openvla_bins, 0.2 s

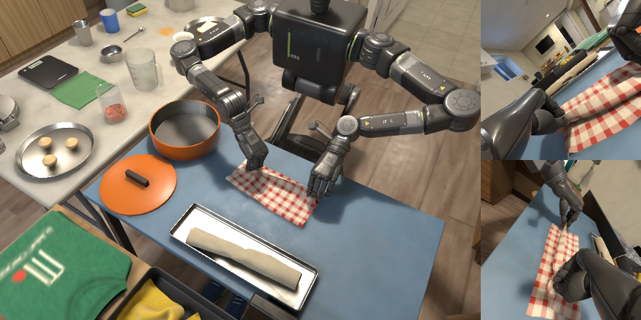R 52 12 1159, -1 66 75, 66 57 -49, 0, tips 14 38 124, 20 49 125, 3 47 125, -13 47 122, -27 49 110. L 220 99 1083, -22 85 48, 50 -32 80, 0, tips 15 -44 125, 20 -54 127, 3 -46 126, -12 -47 121, -28 -49 109. Base. Camera 1691, 0 -65 -76

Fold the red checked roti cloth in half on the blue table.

132 130 140 129 128 128 0 128 128 128 128 128 128 128 128 128 128 128 128 128 128 128 132 129 138 125 126 130 1 128 128 128 128 128 128 128 128 128 128 128 128 128 128 128 128 128 128
